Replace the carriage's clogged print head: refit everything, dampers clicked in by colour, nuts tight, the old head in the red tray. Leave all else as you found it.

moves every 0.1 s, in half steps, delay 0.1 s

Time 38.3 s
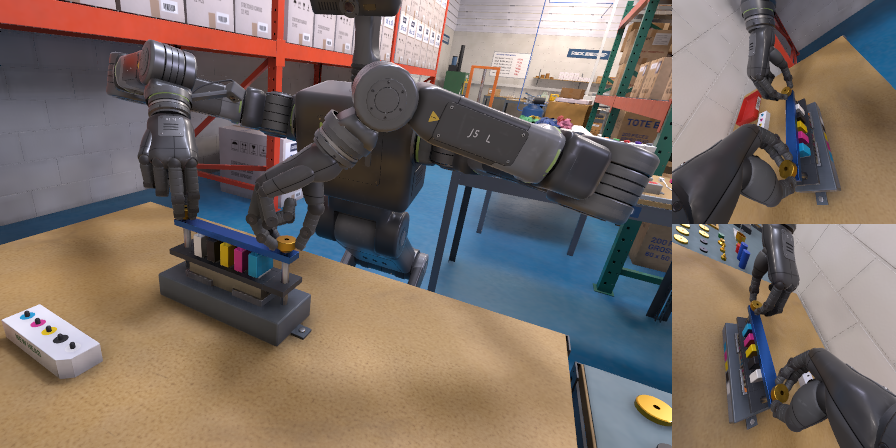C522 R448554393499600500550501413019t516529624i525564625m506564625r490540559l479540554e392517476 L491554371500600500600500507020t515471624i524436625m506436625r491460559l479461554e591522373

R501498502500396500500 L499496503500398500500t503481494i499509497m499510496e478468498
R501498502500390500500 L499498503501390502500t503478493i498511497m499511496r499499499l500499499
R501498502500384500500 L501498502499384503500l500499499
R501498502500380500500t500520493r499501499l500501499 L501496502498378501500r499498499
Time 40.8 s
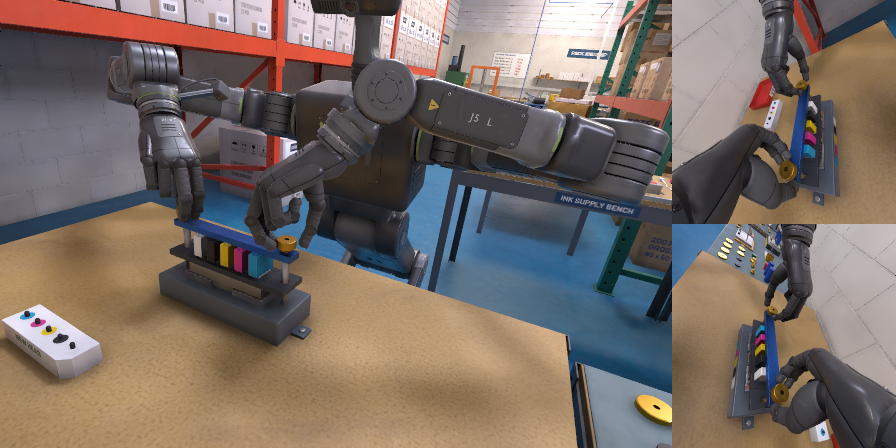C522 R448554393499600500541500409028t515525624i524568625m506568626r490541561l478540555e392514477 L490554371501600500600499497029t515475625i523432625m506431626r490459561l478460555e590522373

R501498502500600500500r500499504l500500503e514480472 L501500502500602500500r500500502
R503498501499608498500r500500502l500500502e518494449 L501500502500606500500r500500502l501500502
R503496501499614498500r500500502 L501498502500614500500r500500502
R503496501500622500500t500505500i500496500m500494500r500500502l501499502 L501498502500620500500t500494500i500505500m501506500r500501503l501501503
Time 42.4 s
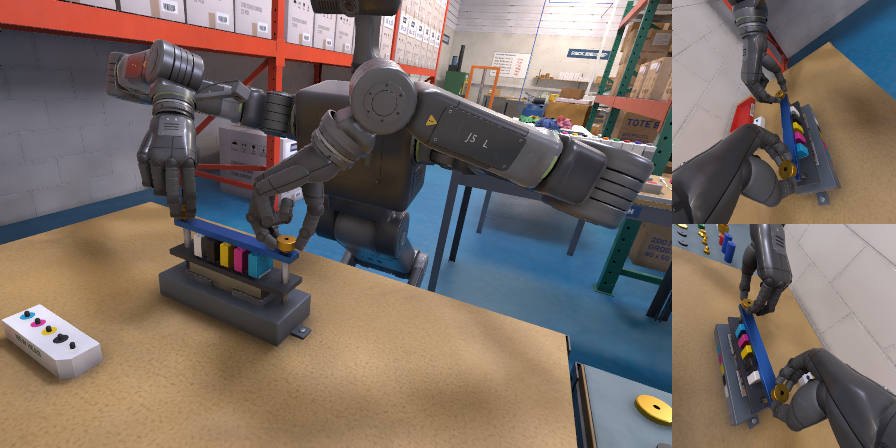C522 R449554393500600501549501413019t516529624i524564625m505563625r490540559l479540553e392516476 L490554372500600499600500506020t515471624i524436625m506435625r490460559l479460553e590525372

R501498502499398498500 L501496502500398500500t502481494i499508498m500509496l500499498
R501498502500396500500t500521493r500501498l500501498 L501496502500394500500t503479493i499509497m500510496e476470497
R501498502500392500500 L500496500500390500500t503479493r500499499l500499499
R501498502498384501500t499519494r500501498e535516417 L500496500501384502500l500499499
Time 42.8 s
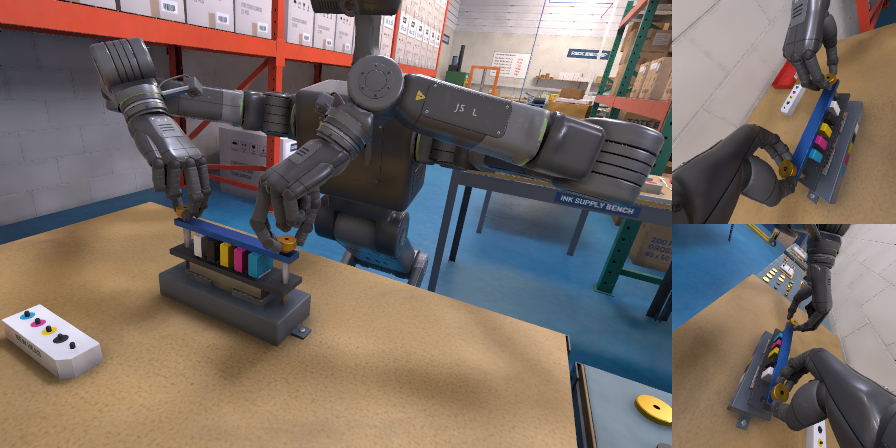C522 R448554393500600500594500466019t516530624i524564625m505563625r490541557l478541551e394522468 L491554372501600500572499570019t515470624i524436625m506435625r490459557l478459552e587518372

R501498502500378500500t499515495i499492497m501492497l500501499 L501496502498380501500i498509497r500499499
R501498502500376500500t498514496i499493498r499501499 L499496503498378501500e394444502
R501496502500394500500r499502499 L501494502500394500500e407428514
R501490502498438501500t499516495i499492498 L501488502500436500500r499498499e443438517
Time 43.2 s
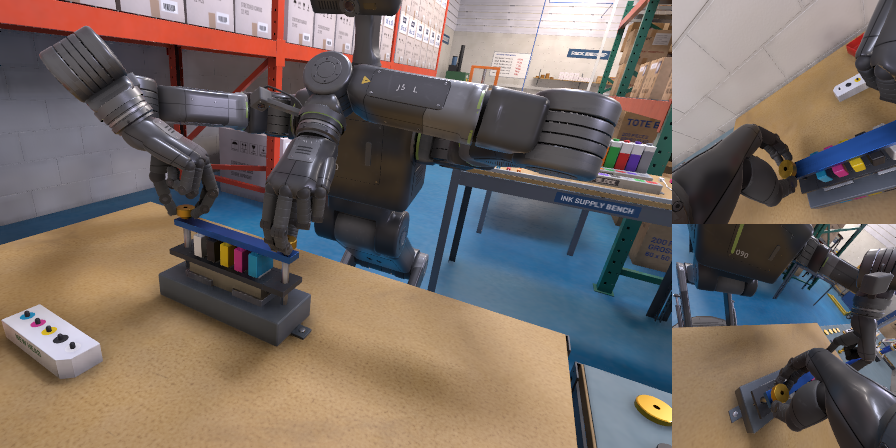C522 R449554392501600500594499534020t515529624i524564625m507564625r490542556l478542551e404523451 L490554372500600500512500599019t516470624i524436625m506435625r490458556l478459551e569508372

R502488504 L503486501e477464512
Rt500517495 Le497482506
Rt500519494i498491497m499490496
R502490504500500500500t501521493i498490497m499488495
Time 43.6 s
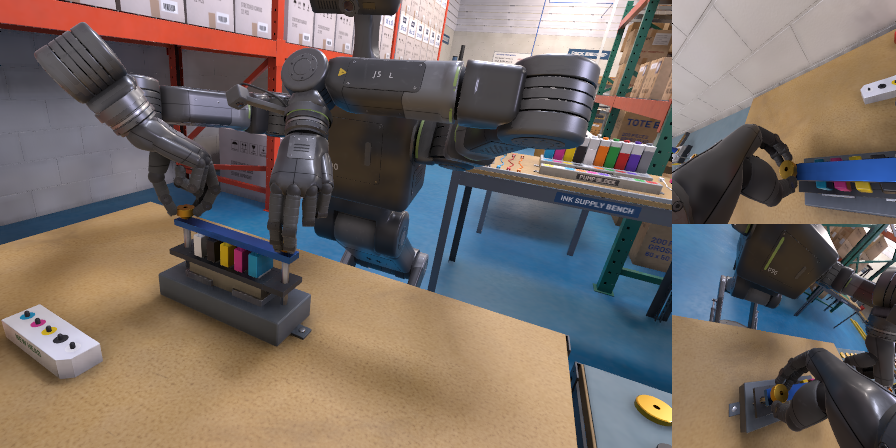C522 R448554392500600499590500543020t514529624i524564625m507564626r490543555l478542551e406523449 L490554372500600500501500600020t516470624i524436625m506436625r490457556l478459551e566503374

hold
Rt501518494i498491497m500490496 Lt502481494i499508498m499509496
R501494502500506500500t500507498i499496499m500496498 L501492502498506501500t501492498i499503499m500504499
R501500502500516500500t500499500i500501500m500501500 L501498502498516501500t500501500i500499500m500499500
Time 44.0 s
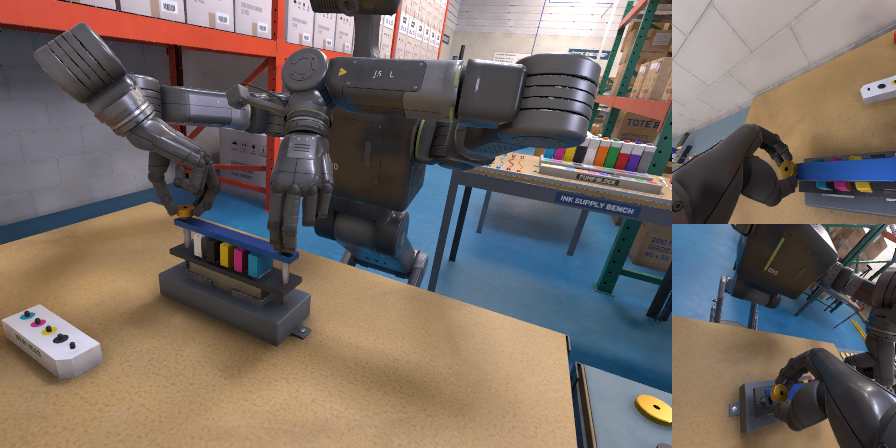C522 R448554392500600500591500541021t514529624i524565625m506565626r490543555l478542551e405523449 L490554372500600500503500600021t516471624i524435625m506435626r490457556l478459551e567503374

R501500502500550500500t500499500m500501500 L501500502500550500500t500501500i500499500
R501500502500588500500t500498500i500502500m500501500e454500566 L501500502502588499500t500501500i500498500m500498500
R501500502500614500500t501498500i500502500m500502500 L501502502502614499500t500502500i500498500m500498500
R501500502500622500500t501498500i500503500m500503500 L504502503500620500500t499502500i500497500m500497500e597544502
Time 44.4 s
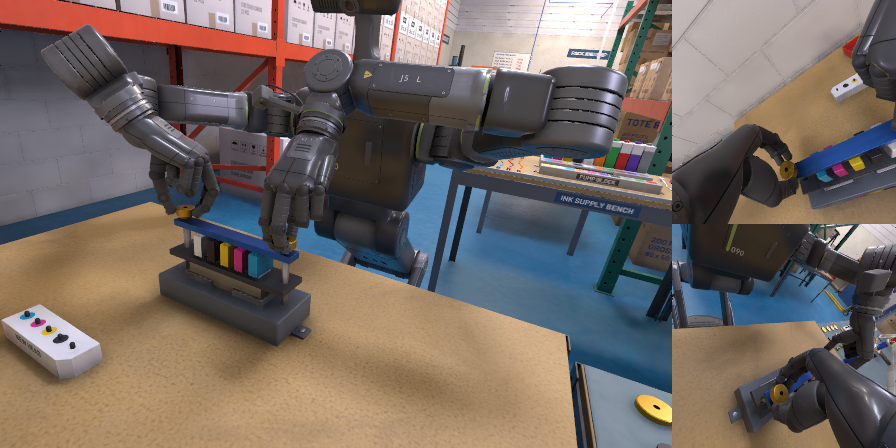C522 R448554393500600500600500494025t514526624i524567625m506566626r490543555l478542551e398523460 L490554372501600500550500587025t517473625i524433625m506433626r490457556l478459551e579508373

R501500502500618500500 L503500501500616500500i500499500
R501500502499610498500i500501500m500502499r500498504l500498504e475464572 L503498501500610500500t499502500r500502502l500501501
R501500502497604499500l500499503 L501500502501606502500t499501500r500501504l500501503
R501498502497600499500r500498507l501498506 L501500502503600501500r500502507l501503504
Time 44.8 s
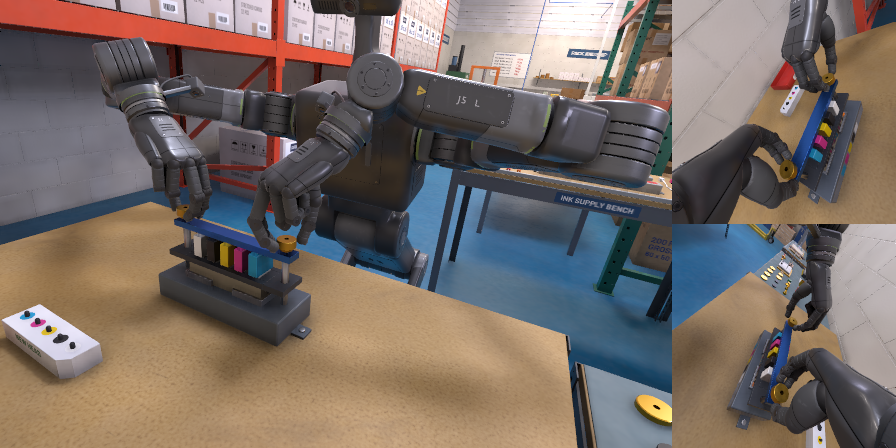C522 R448554392499600500562500421029t514525624i524569625m506569625r490541559l478540554e392517475 L490554372501600500598499521029t515475625i524432625m506431626r490458558l478460553e591516374

R504498503500598500500t501500500r500500504l501499503e503456519 L501500502501598502500i500499501l501501505e480556488
R503498501499596498500r500500502 L498498501500598500500r500500504e457560484
R501498502500598500500r500500502l500500502 L501500502500600500500i500499500r500500502l501500503
R501496502499604498500 L501498502500604500500r500500502l500500502
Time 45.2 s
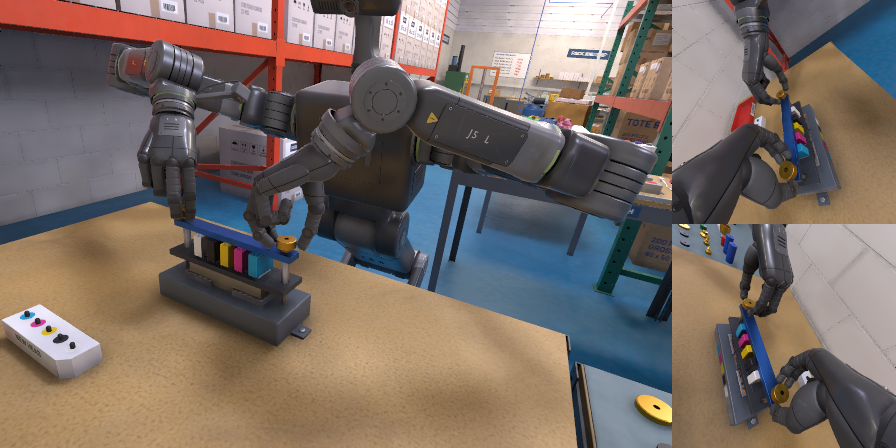C522 R448554393500600500510500400029t515525624i524569625m506569625r490541563l478539557e393508476 L490554371501600500594499465029t515475625i524431626m506431626r490459564l479461557e585526371

R503496501500612500500r500500502 L501498502500612500500l500500502
R502496499500618500500t500505500i500495500m500495500r500499503l501500502 L501498502500618500500t500494500i500505500m500506500r500501502l500500502
R502498499500624500500 L501498502500622500500e386496500
R501496502498600501500i500495500m500495500 L501498502500598500500t500494500i500505500m500506500
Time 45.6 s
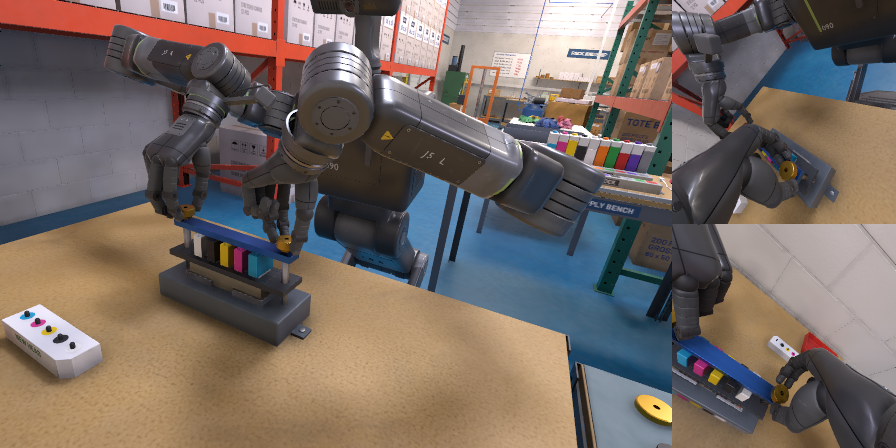C522 R448554392501600500437500422024t514526625i524565625m506566625r490540566l479539559e402501462 L490554371500600500542500409023t516473625i524435626m506435626r490460566l478461560e567528370

R502496504499548503500i499499499m500500499 L500498504499548498500t500495499i500501500m500502499
R501498502501486502500t503512497i499495498m500496498r500501498l500500498 L502498504497486499500t500486496i499504498m500505497r500500498l501500498
R501498502502432499500t503521493i498491497m500492496r500500497 L501498502497430499500t501479492i499508497m500508495r500500497e563502495
R501498502502396499500t504523492i499490497m500491497l501500497 L501498502498396501500t501479493m500508496l501500497
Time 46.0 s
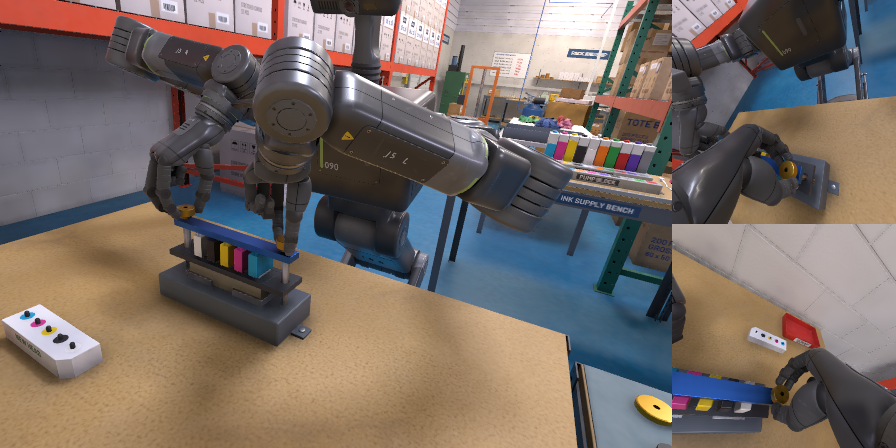C522 R449554393500600500442500419020t515529624i523564625m506564624r490540564l479539558e403501461 L490554371500600500548499412020t515471624i524436625m506436625r490460564l479461558e566528370

R499496503500384500500t502523492i499490497r500500497e441546584 L499496503500384500500t502479492m499509496r500500497l501500497
R499496503500384500500t501520493r500500497l501501497 L500496504501384502500i498508497m499510496r500500497
R500496500499392498500r500500497 L499496503501390502500t502478492l501500498
R500498500499398498500t501521493i498489497m499491496r500500497l500500498 L499496503499398503500t502480494i498507498m500509497r500500497l500500498e563474511
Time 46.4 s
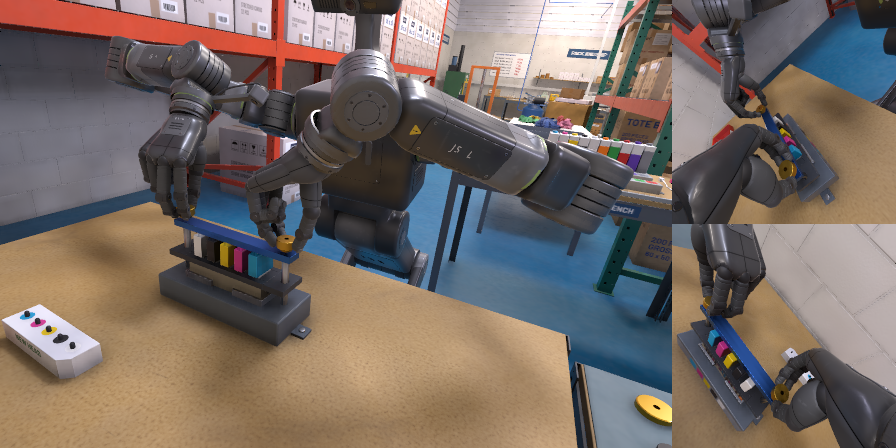C522 R449554393499600501506501400020t515529624i524564625m506564624r490540561l479540555e393509475 L491554371501600500592499462019t515470624i523436624m506436625r490460561l479461555e585527371

R500496500499402498500r500501497l500500498 L499496503498402501500
R500496500500402500500l500500498 L501496502501402502500t503478493i499508498r500499497l500500498
R501498502500400500500 L501496502501400502500
R501500502498398501500t501521493m500491497r500501498l500501498 L501496502501398502500t502480493i499510497m500511496r500499498l500499498
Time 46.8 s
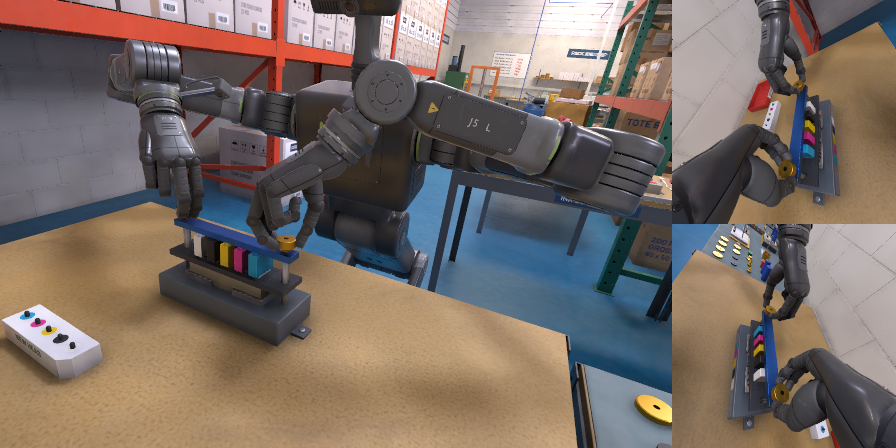C522 R449554393500600500566501425019t515529624i524563625m506564624r490541558l479540553e392517475 L491554372500600500596500527019t515470624i524435625m506435625r490459558l479461553e591521373

R501498502500392500500 L498496501500394500500
R501498502500386500500 L498498501500388500500
R501498502500380500500r500501499l500501499e544514408 L500498500500380500500r500499499l500499499
R501498502500378500500 L500496500498378501500
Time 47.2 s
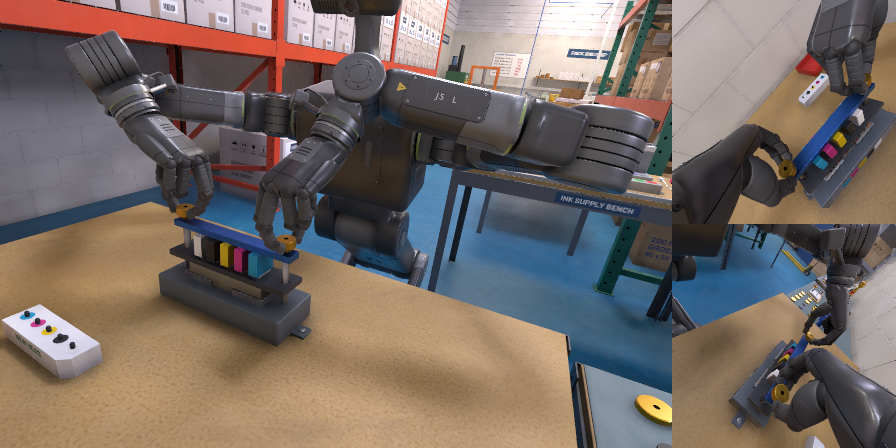C522 R448554392500600500599500490019t514529624i524564625m506564625r490542557l478541551e397523461 L490554372500600501553499585019t515470624i524436625m506435625r490459557l478460552e580514372

R501496502500384500500 L501494502498384501500e393450508
R501494502501422502500 L501492502499422498500r499498499l500499500e428444514
R501490502499464503500 L501488502499464498500e468456513
R502490504 L503490501e490478507
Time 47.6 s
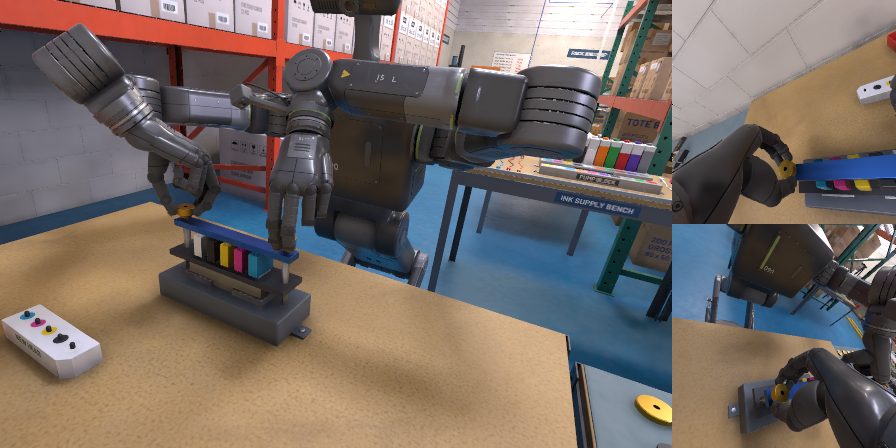C522 R448553392501600500590499543019t514529624i524564625m506564625r490542556l478542551e406523449 L490553371500600499501501600019t515470624i524436625m506435625r490457556l478458551e566505373

Rt500517495i498491497m500492497r499501499 Lt501486496i499506498m500507497e499492503
Rt500514496i498493497m500494497
Ri499493498 L501496502
hold
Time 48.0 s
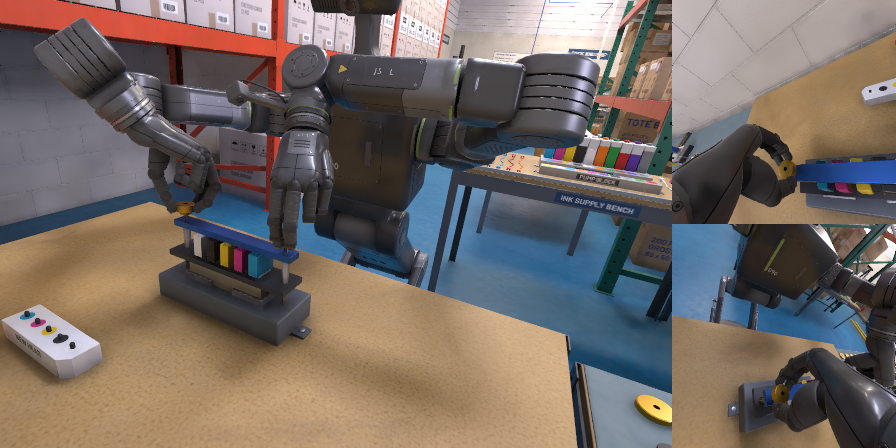C522 R449553393500600499590500544020t513529624i524564625m506564624r490543556l478542551e406522449 L490553371500600500500500600020t515470624i524436625m506435625r489457556l478458551e566503374

hold
R501482502500502500500e500500500 L502484504500502500500e505484504
R501470506500508500500e496486505 L506472503500506500500e514466509
R498472526500532500500e473488538 L522474511500528500500e548476508
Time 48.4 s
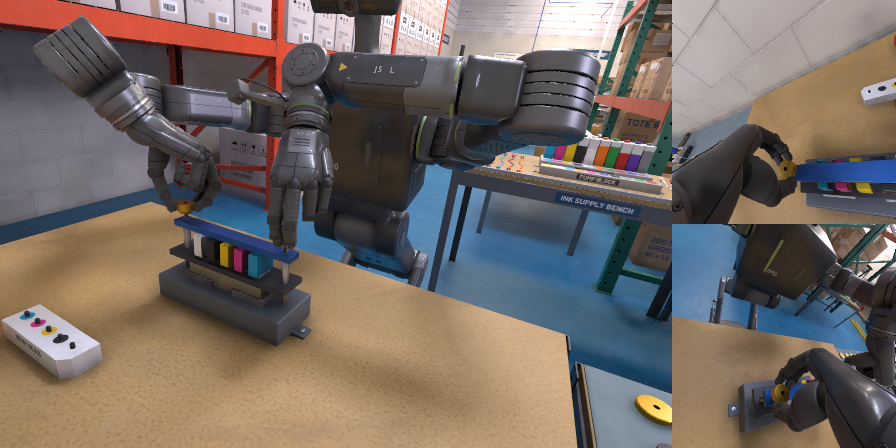C522 R449550393500600499591500542020t513529624i524564625m506564624r490543556l478542551e405521449 L491551372500600500502500600020t515470624i524436625m506435625r489457556l478458551e567501375

R494486544501558502500e449496578 L537484519500552500500t502485495
R492498557500576500500t502516495i498491497m500492497e436506605 L549496524500570500500t502483494i499508498m500509496e605534496
R492508561500582500500t502519495i498490497m500491497e440508616 L554500525500576500500t502480494i498509498m499510496
R491528559499582498500t502521493i498489496m500490496e448514623 L554502523500578500500t502480493i498510497m499511495
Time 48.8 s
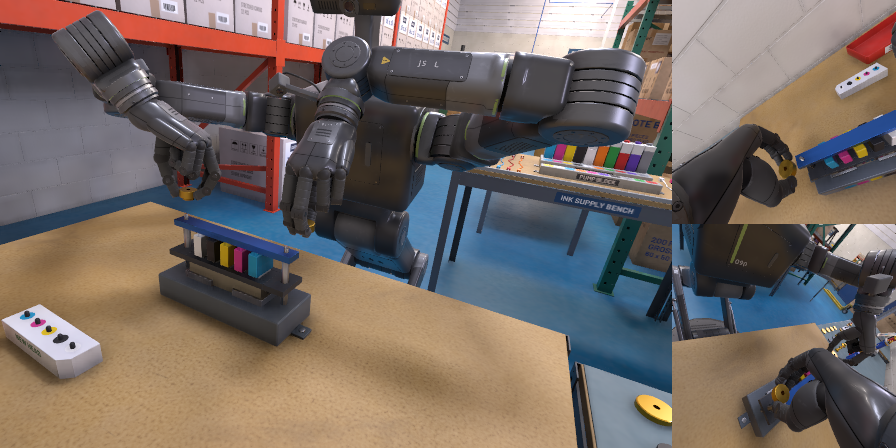C522 R447550402499600500600501498020t513529624i524563625m506564624r490543556l478542551e394521467 L499549376500600500542500591019t516470624i524436625m506435625r489457556l478458551e585504375

R492552561499582498500e459516627 L554504525500580500500
R490578562501582497500i498489497 L554526525502578499500
R490590562502582499500i498490497 L554550523502574499500
R491598559500582500500 L550576521500572500500
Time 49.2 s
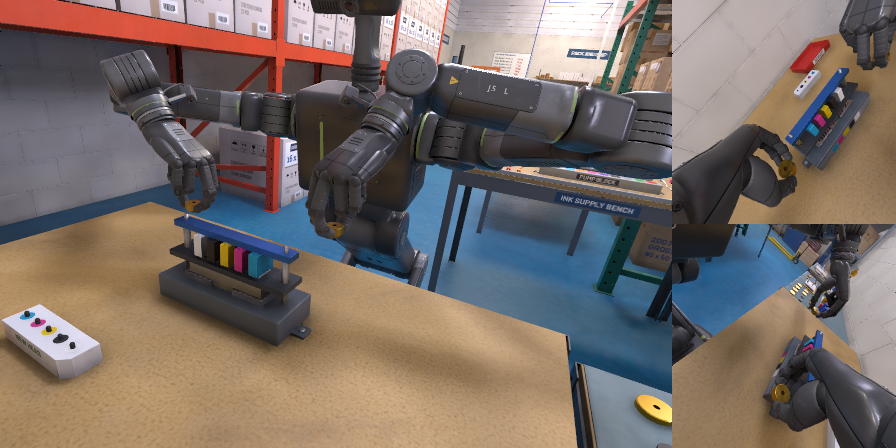C522 R444564414500600500583500445019t513530624i524563625m506564624r490543556l478542551e387525493 L509554380500600500582500557019t516470624i523436625m505436625r489457556l478458551e607515380

R493594554500576500500 L544590519500566500500
R497578545499562498500 L541600517500558500500
R497554531499544498500 L535600515500550500500
R500528516500522500500 L525580512500536500500
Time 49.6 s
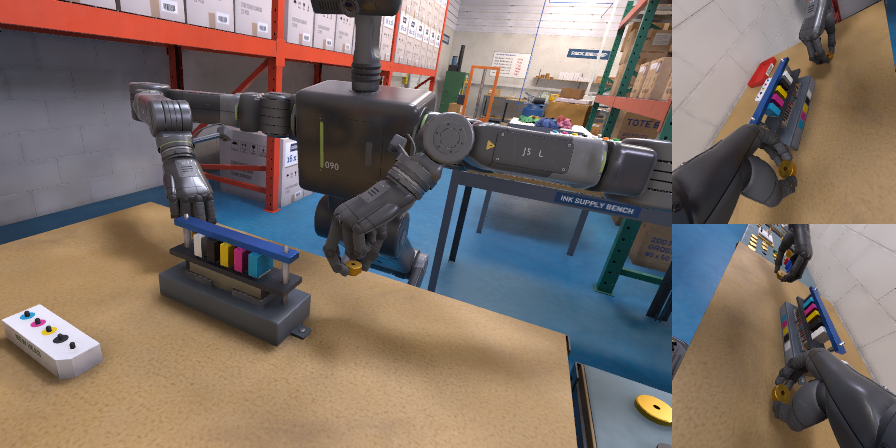C522 R443579423500600500553500415019t513530624i524563625m506564624r490543556l478542551e387530508 L517573384500600500598500520019t516470624i523436625m505436625r489457556l478458551e619526387

L515558508500522500500
L506528503500510500500
L504510503t501480493m500510496
Rt503520494
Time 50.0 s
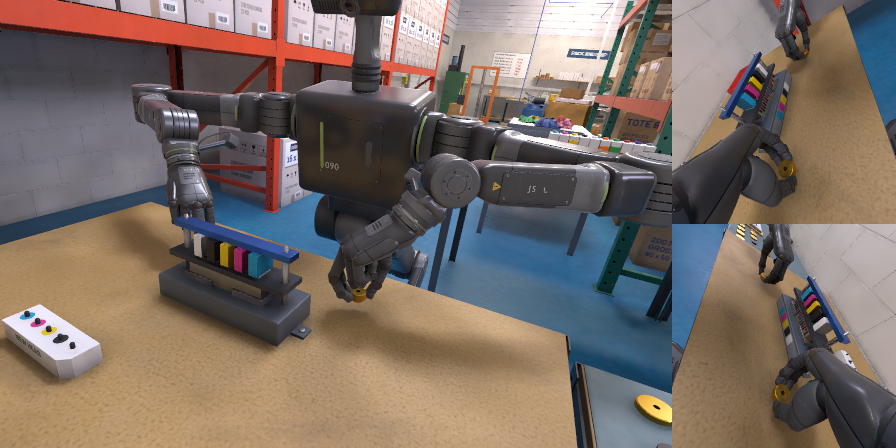C522 R443581423500600500550500413019t513530624i524563625m506564624r490543556l478542551e387530509 L519581385500600500599500510019t516470624i523436625m505436625r489457556l478458551e621529388

hold
hold
R500506504496500502500 L501506502499500503500
R501514506495500503500 L502516504
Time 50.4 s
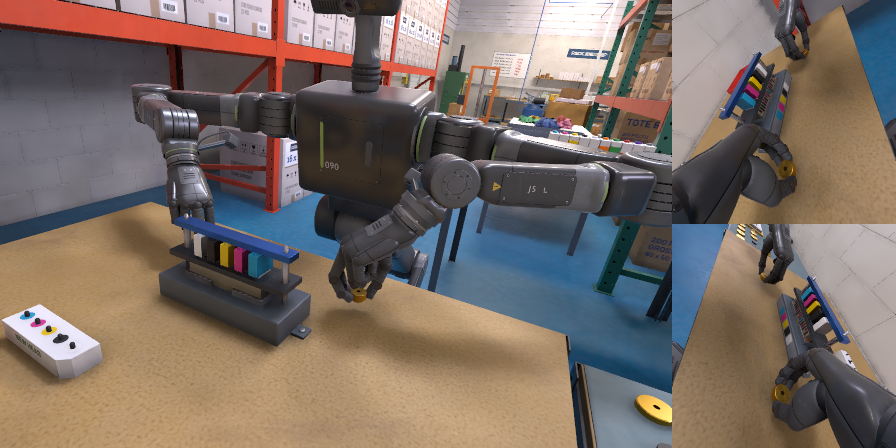C522 R443581423500600499550500413019t513529624i524563625m506564624r490543556l478542551e387530509 L519581385500600500599500510019t516470624i523436625m505436625r489457556l478458551e621530388

R501518506495500503500 L504520503499500503500
R502518504 L501516502
R501514502 L501514502
R501512502t502516495i498492497m500492497 L501512502t500485496i499507498m500507498
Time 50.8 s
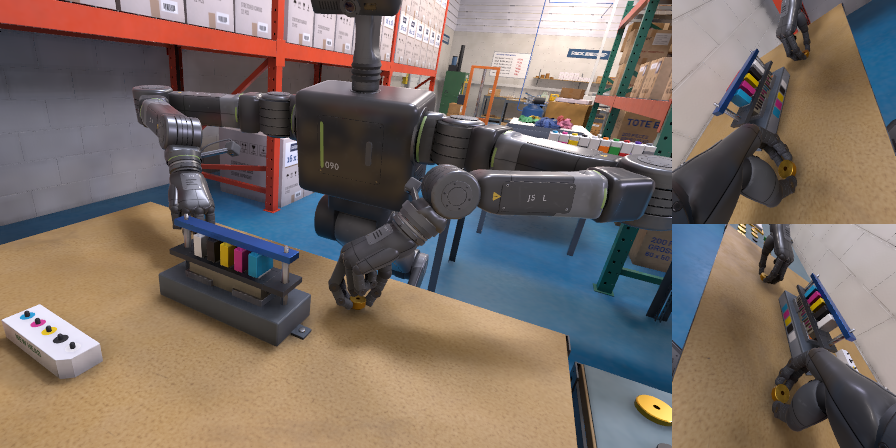C522 R443585424498600497550498413019t513529624i524563625m506564624r490543556l478542551e387532510 L519586385498600500599502510019t516470624i523436625m505436625r489457556l478458551e622531389

Rt501505499i499497499m500497499 Lt500495499i500503499m500503499
Rt500499500i500501500m500501500 L501498502t500501500i500499500m500499500
R501496502t500499500i500501500 L501496502t501501500i500498500
R501492502t500499500i500502500m500502500 L501492502t501501500i500498500m500498500
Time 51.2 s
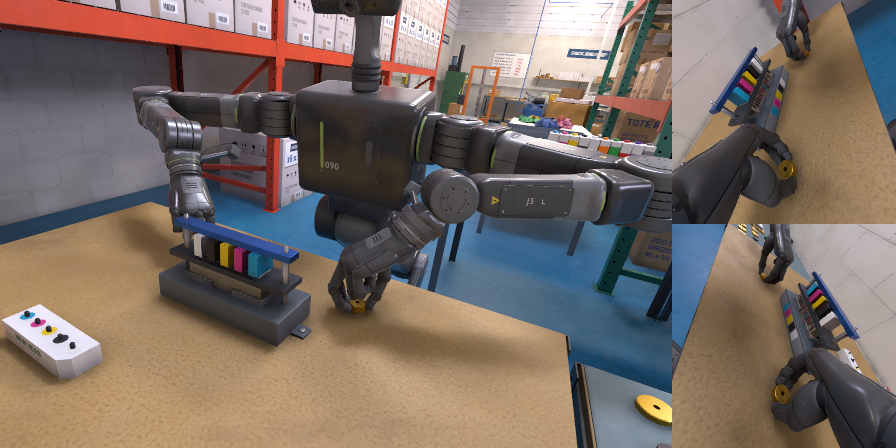C522 R443586424498600497550498413023t513527624i524565625m506566625r490543556l478542551e387532510 L519586385498600500599502510023t516472624i524434625m505434625r489457556l478458551e622531389

R500476500500502500500t500498500i500502500m500503500 L498472501t500502500i500498500m500498500
R500454500499504498500i500502500 L494446501500496500500i500498500e495476496
R489430497499516498500t501493500i500508500m500508500r500499502l500499501 L478420501500486500500t500503500i500497500m500498500e477466483
R476414493500530500500t501489500i500511500m500511500r500498506l501498505e500470504 L459406500500476500500t500503500m500498500r500502504l501502502e454456470
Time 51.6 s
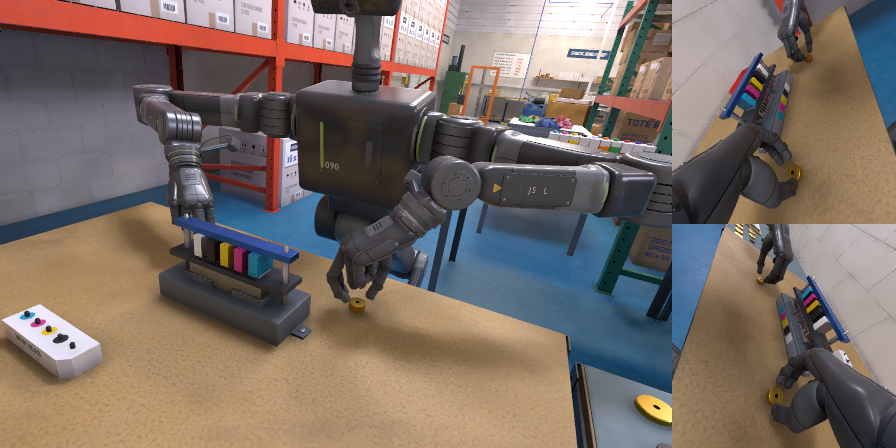C522 R442578423499600497546498411029t513524624i524568625m506570625r490543556l478542551e387530511 L517577385498600500599502514027t516474624i524432625m505432625r489457556l478458551e620528388

R461412487502548499500t501491500i500510500m500509500r500499505l500498504 L441398500500468500500m501498500r500501503l500501503e434452458
R450418484502562499500r500499503l501499506 L433400498500462500500i500499500m501498500r500502507l501502506
R444430480502572499500t501498500r501498504 L428404498500458500500t500501500r500500504l500500504
R443432479502574499500l501499504 L424410498500454500500r500500504
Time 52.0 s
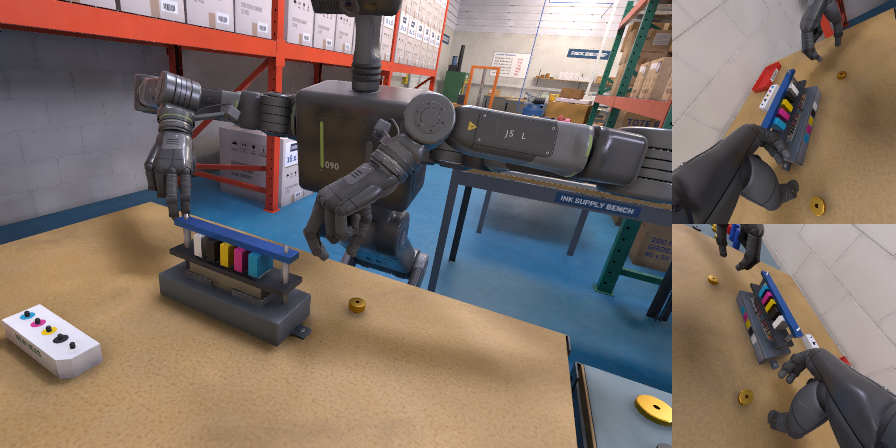C522 R433563420499600499509499400047t514516624i524578625m506578625r490540562l478540557e387524510 L505558384499600500593501537031t515476624i524430625m506430625r490459562l478460556e606518379

R445434478501574497500r500499503l500500502 L410436498500446500500r500500502l500500502
R447436481501570497500 L394468498500438500500r500500502e352436473
R456446485500558500500r500501501l500500501 L383492495500434500500
R469460489501542502500r500501501 L384504497500432500500r500500501l501500501
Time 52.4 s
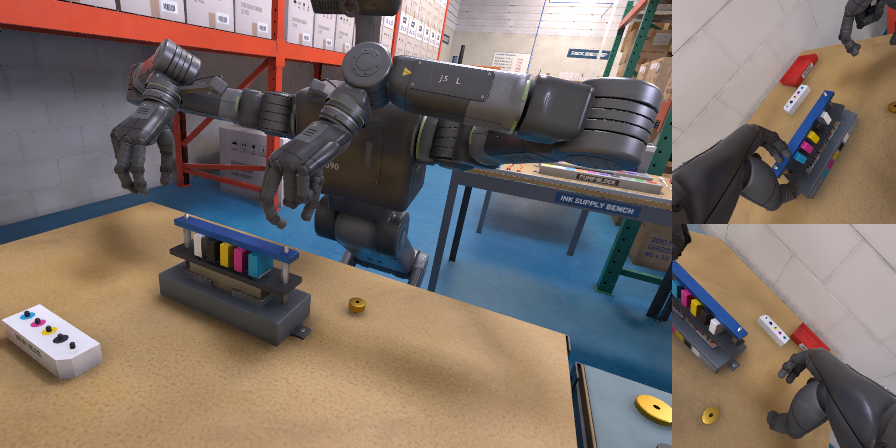C522 R423551416500600499464500407048t515515624i524578625m506578625r490540565l478539559e387520503 L485550383500600500571500570032t515477624i524430625m506429625r490459564l478460558e578506374

R485478494501522502500r500501501 L404520499500442500500r500501501
R497490499500508500500 L429530500500456500500
R504496503500502500500 L465534498500476500500r500501501l500500501
R505496502 L488532499t500498500i500502500m500503500
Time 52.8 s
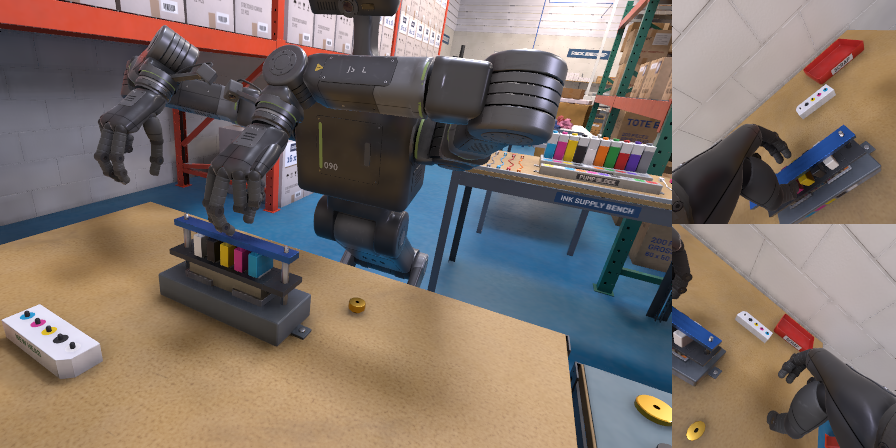C522 R420548415500600500454500411048t515515624i524578625m506578625r490540566l478539560e387518501 L469556382501600500545500589032t515477624i524430625m506429625r490460566l478460559e555504375

L502522499t500492500i500507500m500508500
L503512501t500497500i500503500m500503500
Lt500494499i499502500m500503499r500500499l501500499
Lt501487496i499505498m500505497r500500497l501500498
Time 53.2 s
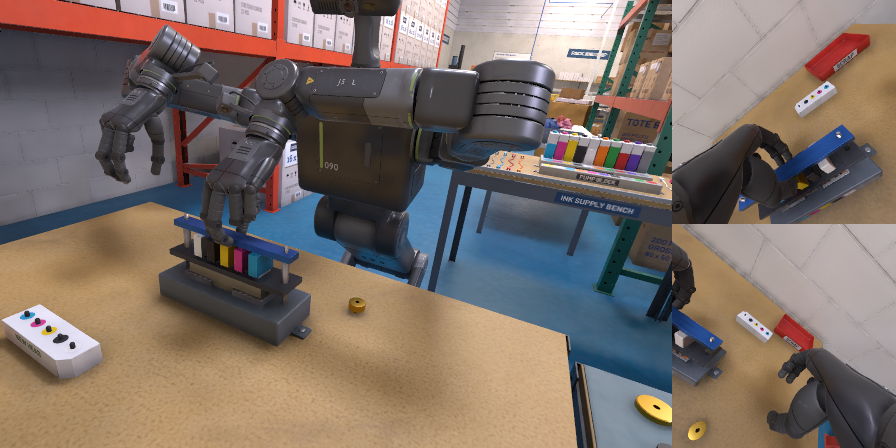C522 R421548415500600500454500411048t515515624i524578625m506578625r490540566l478539560e388518501 L469558382500600500545500589023t515472624i524434625m506434625r490460566l478461559e554506374

Lt502479493i499509497m499510496l501500497
Li499509497r500500497
L504492500t502481494i499509498r500500497l501500498
L503488501m500509497l501500498e504488503
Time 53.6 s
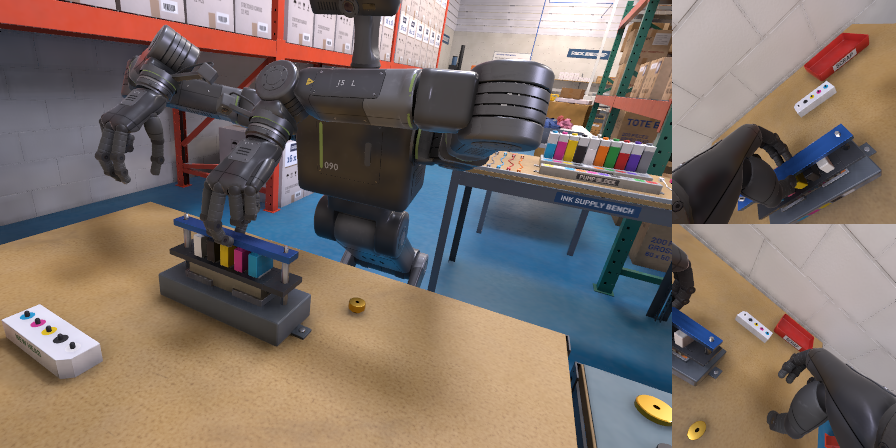C522 R420548415500600500454500411048t515515624i524578625m506578625r490540566l478539560e388518501 L469558382501600500546500589019t515469623i523435624m506435624r490460562l479460556e555506374

Lr500500497l500500498
Ll500500498
Lr500499497l500500498
hold
